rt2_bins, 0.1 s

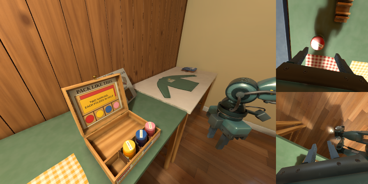R 358 -300 173, -1 1 -100, -100 0 1, 36. L 157 713 132, 0 -1 -100, 67 -74 1, 88. Base. Camera 120 -4 507, 88 -3 -46, -4 -100 0

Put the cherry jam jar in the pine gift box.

0 128 128 128 128 128 128 172 127 130 128 128 128 128 51 128 128 128
